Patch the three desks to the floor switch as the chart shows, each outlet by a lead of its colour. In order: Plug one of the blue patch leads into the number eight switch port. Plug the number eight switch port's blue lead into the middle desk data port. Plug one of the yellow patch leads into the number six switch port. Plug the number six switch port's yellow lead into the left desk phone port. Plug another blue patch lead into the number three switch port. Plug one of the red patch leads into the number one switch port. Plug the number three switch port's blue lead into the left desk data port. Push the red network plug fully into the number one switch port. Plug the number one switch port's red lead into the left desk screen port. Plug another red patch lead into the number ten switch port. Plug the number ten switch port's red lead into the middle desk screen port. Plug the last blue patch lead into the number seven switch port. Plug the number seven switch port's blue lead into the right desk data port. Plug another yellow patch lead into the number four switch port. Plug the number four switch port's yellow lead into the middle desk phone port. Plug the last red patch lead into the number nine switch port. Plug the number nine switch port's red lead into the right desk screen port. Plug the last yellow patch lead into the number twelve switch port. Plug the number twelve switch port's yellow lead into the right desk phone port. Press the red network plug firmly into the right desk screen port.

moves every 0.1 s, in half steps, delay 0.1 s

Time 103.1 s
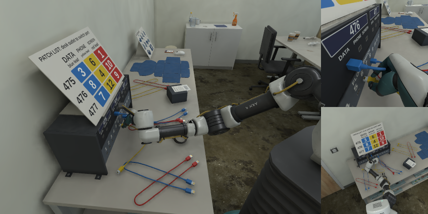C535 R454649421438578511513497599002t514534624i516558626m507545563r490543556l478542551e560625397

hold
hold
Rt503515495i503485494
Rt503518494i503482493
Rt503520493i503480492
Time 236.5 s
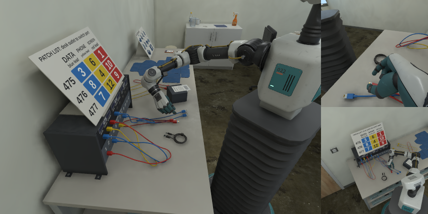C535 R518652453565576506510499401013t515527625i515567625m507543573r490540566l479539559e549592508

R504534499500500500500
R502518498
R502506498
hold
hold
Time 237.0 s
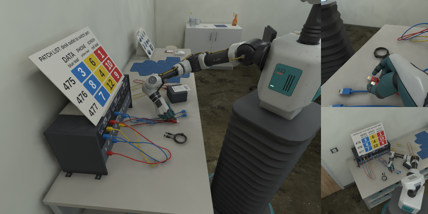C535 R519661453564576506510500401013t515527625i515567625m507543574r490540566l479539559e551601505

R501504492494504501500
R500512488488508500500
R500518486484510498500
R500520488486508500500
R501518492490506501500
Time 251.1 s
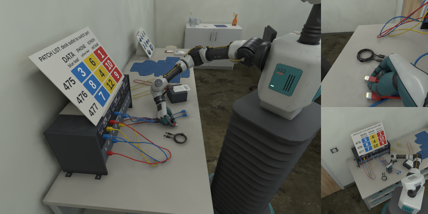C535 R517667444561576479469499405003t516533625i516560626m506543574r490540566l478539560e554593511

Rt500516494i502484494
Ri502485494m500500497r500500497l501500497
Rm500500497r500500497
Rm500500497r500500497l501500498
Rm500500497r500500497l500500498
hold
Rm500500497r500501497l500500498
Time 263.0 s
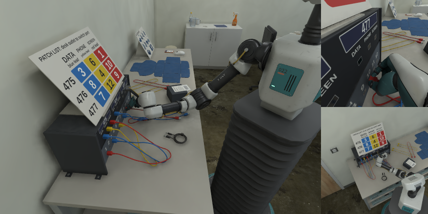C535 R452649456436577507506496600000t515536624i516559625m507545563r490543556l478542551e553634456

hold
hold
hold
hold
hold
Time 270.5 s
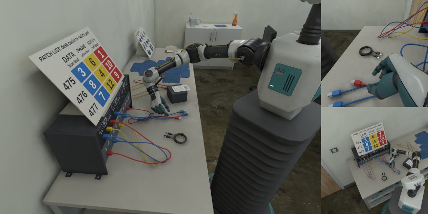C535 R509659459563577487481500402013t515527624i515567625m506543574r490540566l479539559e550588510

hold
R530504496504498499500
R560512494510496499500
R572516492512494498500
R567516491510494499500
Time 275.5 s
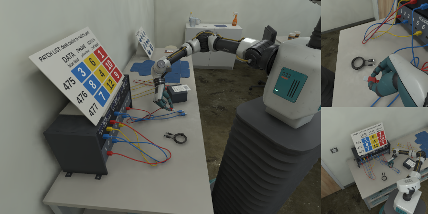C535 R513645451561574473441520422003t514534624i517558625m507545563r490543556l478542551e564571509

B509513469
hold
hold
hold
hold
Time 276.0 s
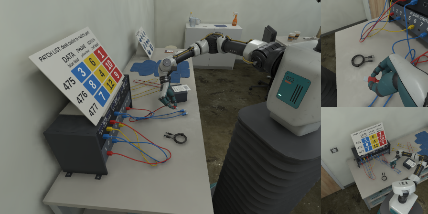C535 R517645456559574467434520428003t514534624i517558625m507545563r490543556l478542551e575573508

hold
hold
hold
hold
R500496500500502500500t503509498
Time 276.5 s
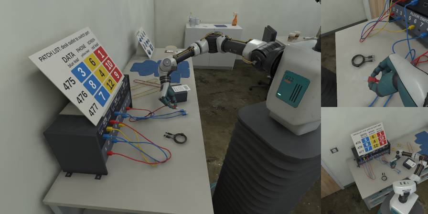C535 R517645455559574467434520427003t514534624i517558625m507545563r490543556l478542551e574572508

R490496492500508500500
R475494483502518499500
R459492472502528499500
R448490468504534498500
R440490465502540499500
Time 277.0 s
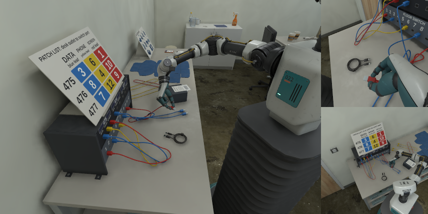C535 R512644453555574461427521435003t515534624i517558625m507545563r490543556l478542551e575577508

R440490465502540499500t501512496i501488496
R443488466503540501500t501511496i501489496
R446488467503540501500t502513495i502487495
R447486469503540501500t502515495i503484494
R450486472500540500500t501513496i502487495
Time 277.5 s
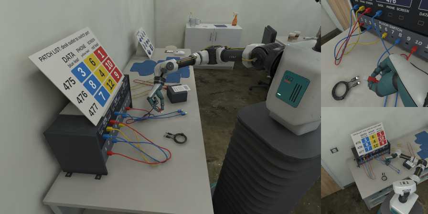C535 R497642444539575446409522465002t516534624i516558625m507545563r490543556l478542551e576591505

R454486475501540502500t501515495i502485494
R456486476501540502500t501513496i501487495
R460484479501540502500t501510497i501489496
R462484480502540504500t501509498i501491497
R468482482502540504500
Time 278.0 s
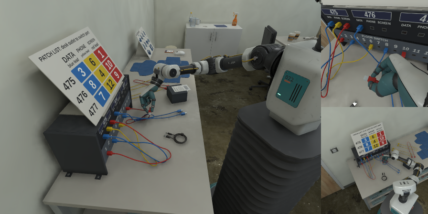C535 R484639438518575436402522498002t515534624i516558625m507545563r490543556l478542551e575605498

R471484485502540504500t501511497i502489497
R475484487502540504500t501510497i502491497
R477486488502538505500t501510497i502489496
R480484489502538505500
R485484491502538505500t501513496i502487495
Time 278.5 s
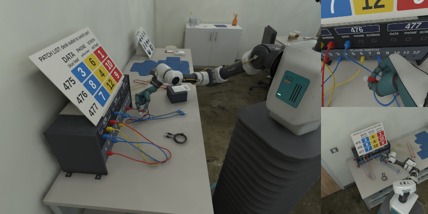C535 R475636434493576435407519532003t515534624i516558625m507545563r490543556l478542551e574619487

R489484494502540505500t501515495i502484494
R491484495504540505500t502518494i503482493
R494484496504540505500t502515495i503485494
R495484498504538505500t502518494i503483493
R497484499504538505500t503520492i502480491
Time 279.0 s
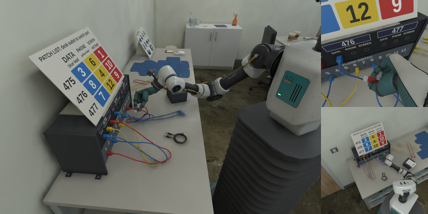C535 R471632434469576444423514562002t515534624i518558625m507545563r490543556l478542551e573631469

R499482498504538505500t503522491i502478490
R502480499504540505500
R502480499503540503500t506520492
R502482499505538502500
R502480499505538502500
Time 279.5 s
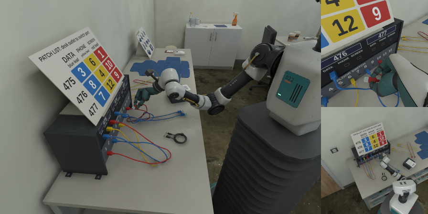C535 R469629434449576460448510585001t513535624i516557625m507545563r490543556l478542551e570637448

R504480498505540502500
R503480497505540502500t504518493i503482492
R502482495507538501500t504520492i504480491
R500482496507538501500t503514496i502486495m500500499
R494484496507540501500t503508498i502491497
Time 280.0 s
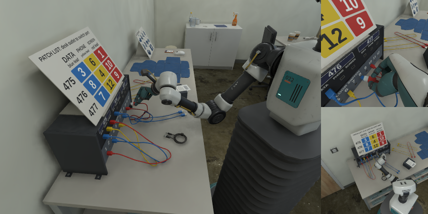C535 R469624435438577483480505598002t515535624i516558625m507545563r490543556l478542551e566636429

R487488495507538501500
R472500495505528502500
R462510498504516500500
R464512503503506501500
R473508503
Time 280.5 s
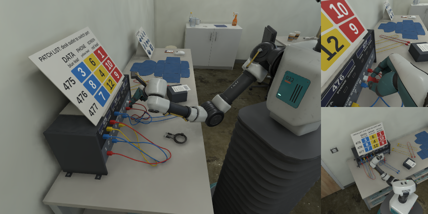C535 R463624435436577505507500600003t516534624i517558625m507545562r490543556l478542551e559630419

R487504501
hold
R504496498
hold
hold
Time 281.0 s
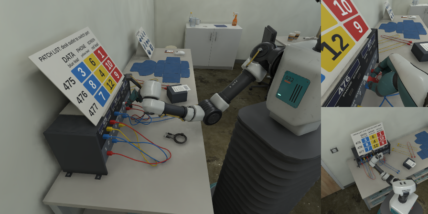C535 R459626436436576505508500600003t516534624i517558625m507545562r490543556l478542551e557628420

R492496501498502495500
R485496505495502489500
R482494504493504485500
R487494501494504487500
R491494500496502491500t501509497
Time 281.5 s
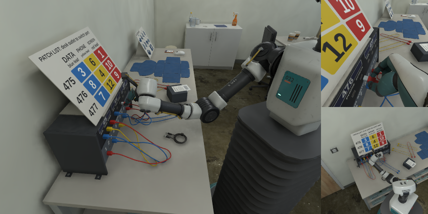C535 R457626436441581504509502600003t516534624i517558625m507545562r490543556l478542551e553625420

R493496499
R496496500
R496496500t502510497i501489496
R496496500t503513496i502487495m500500501
Rt503515495i502485494
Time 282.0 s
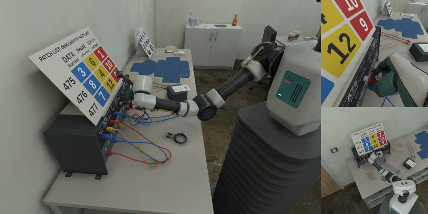C535 R455626437444583503511503599003t514534624i516558625m507545562r490543556l478542551e550621420

Rt504518494i503483493
Rt505520493i503481492
R497498499t505522492i503478490
Ri503478490
R498498496
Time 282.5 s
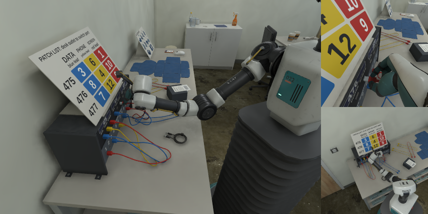C535 R455626437444583503511503599001t514535623i519557625m507545563r490543556l478542551e550621420

R505496496t508521492
R512496497
R514496498t508521492i504480491
R514496498t505514495i502487495m500500499
R510496498t503509497i501492497
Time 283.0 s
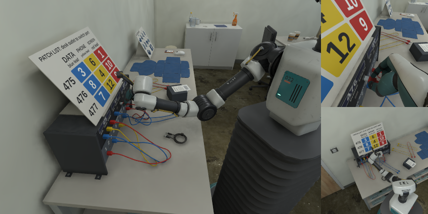C535 R455626436444583503510503599002t515534624i516557625m507545563r490543556l478542551e551622420

hold
Ri502491497
Ri502490497
hold
R501492497505492502500
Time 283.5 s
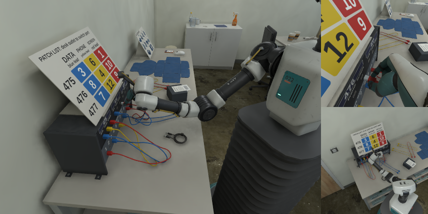C535 R456626436444583503510503599002t516534624i516559625m507545562r490543556l478542551e551623420

R497488497512482501500t501508498i501489496
R495490498512484501500
R493492499
R493496499
R493496499
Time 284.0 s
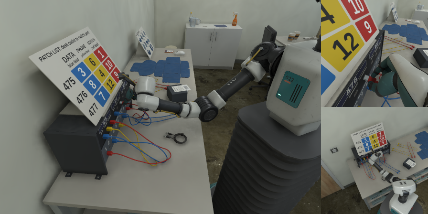C535 R455625436443582503501497600003t516534624i516558625m507545562r490543556l478542551e552624420

hold
Rt502511497i502489496m500500501
Rt502514496i502486495
Rt502516495i503484494
Rt503518494i504481492
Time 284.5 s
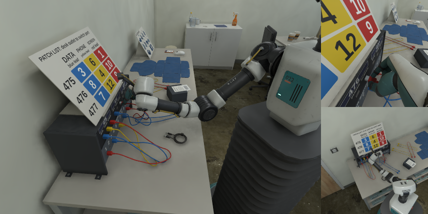C535 R454625436443582503502497600002t515534624i516558625m507545563r490543556l478542551e551623420

R499496498t504524490i505474488
R492494497500504500500t505531485i506467481
R486494493500506500500i504466481
R481498493500508500500t507531485i507466481
R480500494499508503500
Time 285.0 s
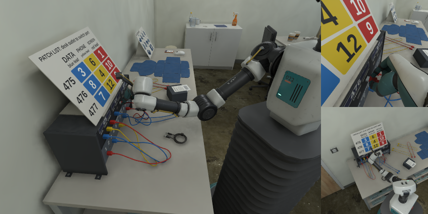C535 R453625436444582505504497600000t513536623i516558625m507545563r490543556l478542551e550621419

R478500495i507466481
R476502495
R476502495500500500500
R478502495t507531484
R478500495
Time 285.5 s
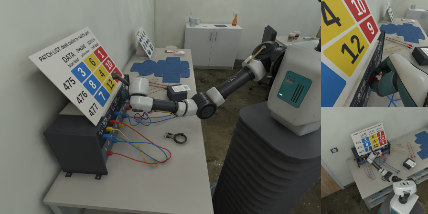C535 R451625436444582507509497600000t512537623i516559625m507545563r490543556l478542551e547618418

R479498496
R486498498499494503500
R490498498499492503500
R490498498
hold
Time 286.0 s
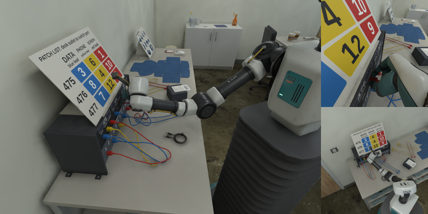C535 R451625436444583506508498600000t512537623i516559625m507545563r490543556l478542551e547618418

hold
R495498498t504521492i504476490
R502496499500500500500t501505498i501494498
R502494499t499499500i499501500
R504492498t499497500i499504500
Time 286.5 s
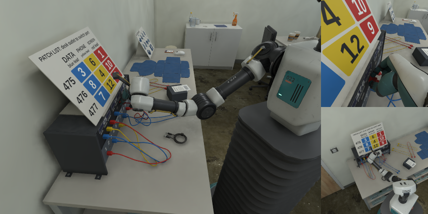C535 R451625436444583506507498600001t513536623i517559626m507545563r490543556l478542551e548619418

R514488498t500494500i499506500m500500501r500499501l500500501
R527480497t502492501i499507500m500498504r500498504l500499504
R543466494t502494501i499504500m500499503r500499503l500499503
R557456494t502497501m499499507r500498506l501498505
R565456497498490496500m499500505r500499504l500500503
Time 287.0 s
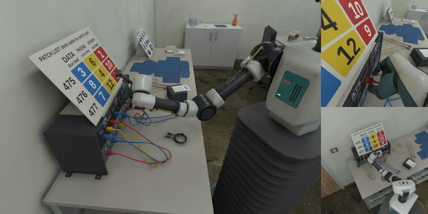C535 R455621436444583506507498600013t513527624i515567626m507544566r490542559l478541554e550621418

R564462502497480493500r500500504l500500503
R553476507498470490500m500500502r500500502l501500502
R541486508498466490500m500500502r500500502l501500501
R532494508498466490500m500500502r500500502l501500501
R528496505498464490500m500500502r500500502
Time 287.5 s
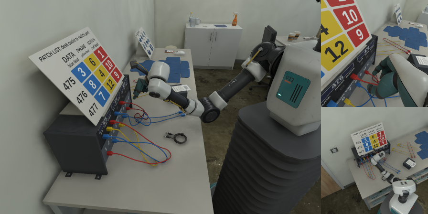C535 R469614436449586494488500599014t514527624i515567626m506543571r490541564l478540558e555627423

R527498506498464490500m500500502l500499501
R524500505500464489500m500501502
R523500503500464491500
R522504501500464491500
R522504501500464491500
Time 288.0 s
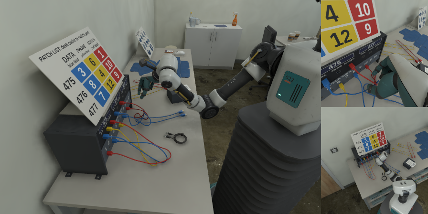C535 R476615437461590479458503591014t514527624i515567626m506543574r490541566l478539559e558631435

R522504501500464491500
R522506499500464491500
R519506498501464493500
R518506496501462493500
R520506495501462493500
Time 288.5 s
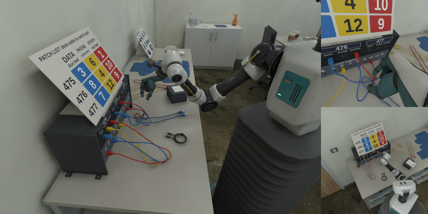C535 R481617437476592469432507573014t514527624i515567626m506544574r490541566l478539559e561631451

R520508495501464493500
R519508494501464493500
R521508493501464493500
R523508492501464493500
R524508494501464493500
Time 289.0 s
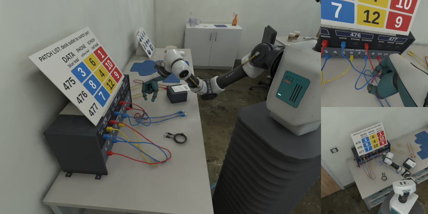C535 R486620436494594466412511547014t514527624i515567626m506544574r490541566l478539559e565625470

R522506495501464493500
R522506495501464493500
R523506492499464494500
R521504493499470494500
R517502494500476496500
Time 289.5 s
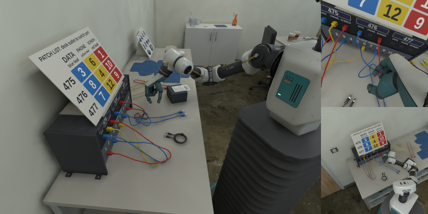C535 R493623435510594468403517517014t514527624i515567626m506544574r490541566l478539559e570613488

R514500496498482496500
R509500496499488498500
hold
hold
hold
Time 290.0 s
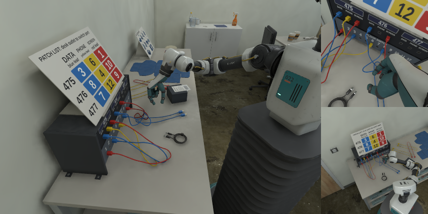C535 R496624435517594469402519503014t514527624i515567626m506544574r490541566l478539559e572605496

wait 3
R498498496
hold
hold
R501496497
hold
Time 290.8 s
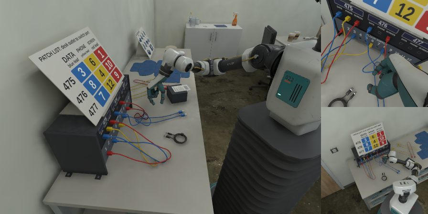C535 R496624435517594469402519503014t514527624i515567626m506544574r490541566l478539559e571606495

B499498502
B496494508
B491487517
B487481525
B483475532
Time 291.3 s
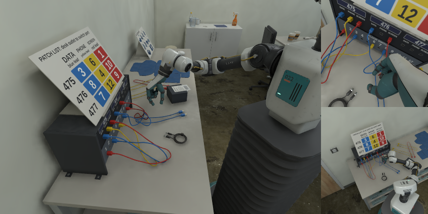C535 R495624434519594470402519499014t514527624i515567626m506544574r490541566l478539559e570605497

B480470538
B479468542
B479467543
B479467543
B479469541
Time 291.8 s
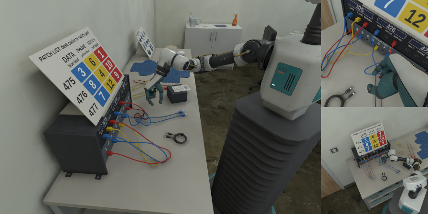C535 R494624434523594473403519485014t514527624i515567626m506544574r490541566l478539559e559605506

B482474535
B485478529
B489484521
B493490514
hold
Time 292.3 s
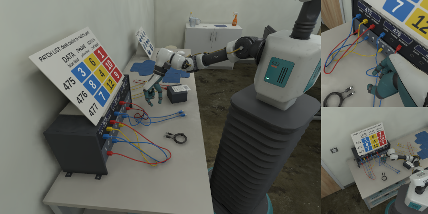C535 R493624433526594476405519474014t514527624i515567626m506544574r490541566l478539559e548606511

hold
hold
hold
hold
hold
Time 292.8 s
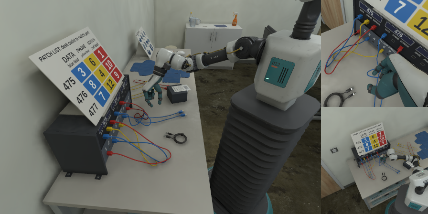C535 R493624432526594476405519474014t514527624i515567626m506544574r490541566l478539559e548606512

hold
hold
hold
R502502498500492498500
R502508502501484494500
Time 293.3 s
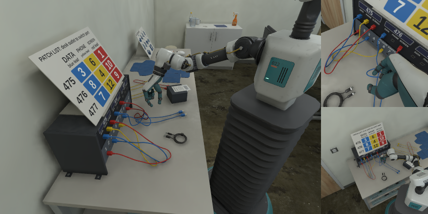C535 R493624432526594476406519473014t514527624i515567626m506544574r490541566l478539559e548606512

R503512506501474490500
R505514507499468488500
R507516509497466488500
R512518513497464490500
R514518516497464490500
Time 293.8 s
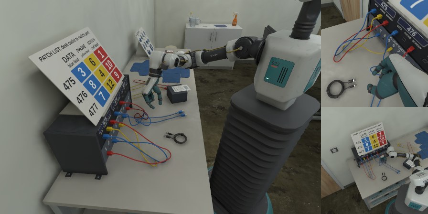C535 R494629435540590483417527451014t514527624i515567626m506544574r490541566l478539559e547601514

R516518518495464489500
R519518520495466489500
R519518522493466491500
R521520524493464491500
R525522523491464491500
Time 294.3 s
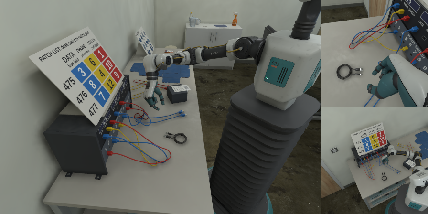C535 R499634441551586493440530426014t514527624i515567626m506544574r490541566l478539559e546597517

R529522523491464491500
R530522527491466491500
R530522529489466491500
R532522528489466491500
R534522530487464492500
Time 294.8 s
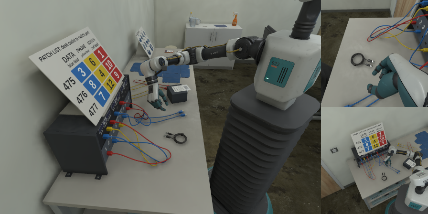C535 R506640448558581503468526409014t514527624i515567626m506544574r490541566l478539559e547596518

R536522530487466494500
R538522531485466494500
R538522533485466492500
R539522537485466492500
R541524537485466492500
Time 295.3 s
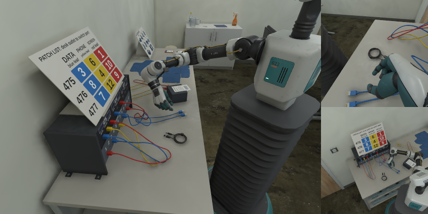C535 R515647457562578511499515401014t514527624i515567626m506544574r490541566l478539559e549597519

R543526539483468494500
R543532537483470494500
R534538532487476496500
R523542519491484495500
R511538509
